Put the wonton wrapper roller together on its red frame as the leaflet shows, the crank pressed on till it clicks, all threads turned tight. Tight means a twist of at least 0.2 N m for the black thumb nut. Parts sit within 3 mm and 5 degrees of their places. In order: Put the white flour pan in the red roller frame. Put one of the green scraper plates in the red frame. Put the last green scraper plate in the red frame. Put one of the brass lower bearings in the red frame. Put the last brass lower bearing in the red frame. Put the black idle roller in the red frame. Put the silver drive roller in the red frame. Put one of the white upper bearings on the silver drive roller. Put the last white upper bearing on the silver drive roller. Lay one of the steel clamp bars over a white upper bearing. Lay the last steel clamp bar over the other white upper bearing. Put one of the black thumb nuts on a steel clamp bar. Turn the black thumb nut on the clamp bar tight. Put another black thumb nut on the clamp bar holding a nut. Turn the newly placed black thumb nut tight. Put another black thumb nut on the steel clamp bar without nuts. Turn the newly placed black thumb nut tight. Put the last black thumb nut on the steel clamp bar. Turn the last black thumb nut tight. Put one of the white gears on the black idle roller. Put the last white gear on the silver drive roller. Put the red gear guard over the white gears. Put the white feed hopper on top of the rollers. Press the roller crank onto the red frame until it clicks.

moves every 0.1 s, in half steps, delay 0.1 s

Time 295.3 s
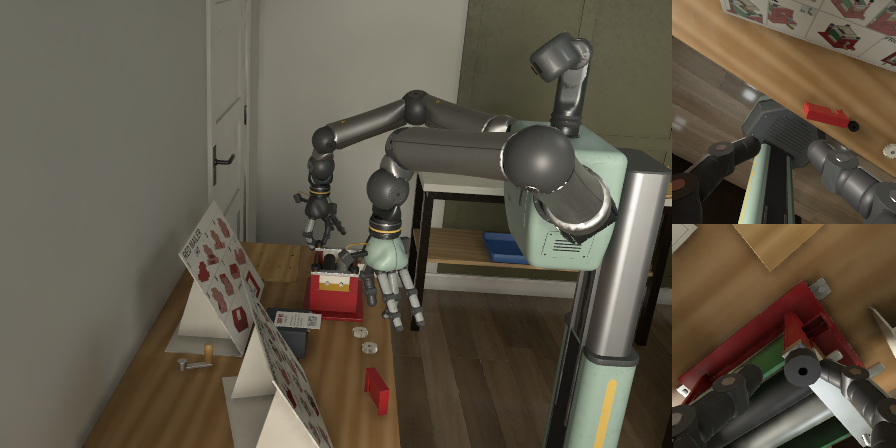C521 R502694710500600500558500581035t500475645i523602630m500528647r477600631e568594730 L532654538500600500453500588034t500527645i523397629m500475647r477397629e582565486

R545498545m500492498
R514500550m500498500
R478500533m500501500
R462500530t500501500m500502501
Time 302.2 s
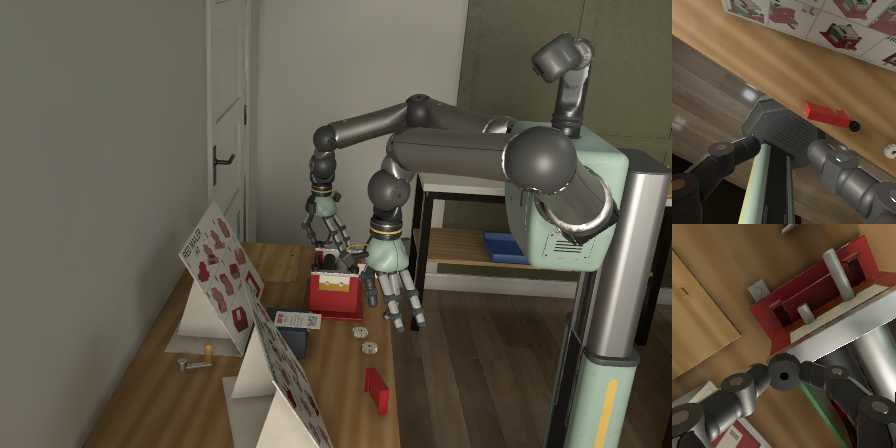C521 R501694715500600500583500444018t500482644i523586641m500517646r477587641e569598731 L532654538500600500453500588034t500527645i523397629m500475647r477397629e581565486

Rr500497501
Rr500496502
Rr500495502
R502498501499502502500
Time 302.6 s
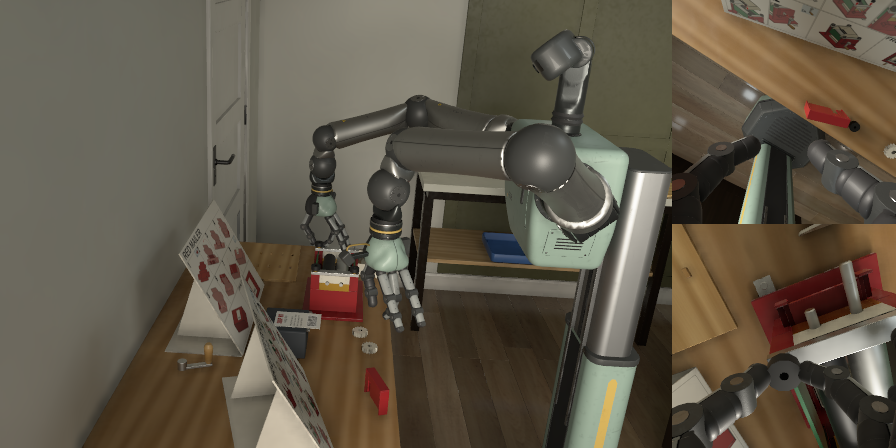C521 R501694715500600499595499468018t500482644i523580644m500517646r477582643e569598731 L532654538500600500453500588034t500527645i523397629m500475647r477397629e581565486

R502498501499514502500i500499500r500496502
R502498501502528501500e497496497
R502498501502532501500
R502498501500534500500i500498500e492496491
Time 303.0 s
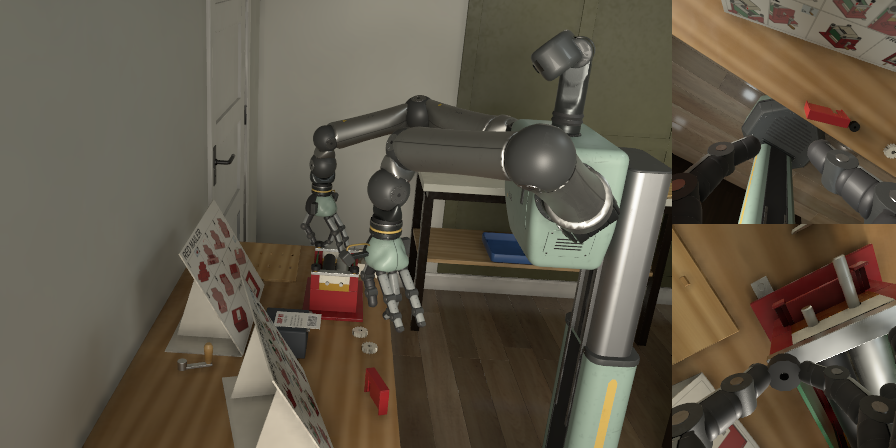C521 R501694715500600500588500452018t500482644i523579645m500517646r477578645e569598731 L532654538500600500453500588034t500527645i523397629m500475647r477397629e581565486

R502498501500534500500
R502498501500532500500
R502498501500520500500
hold
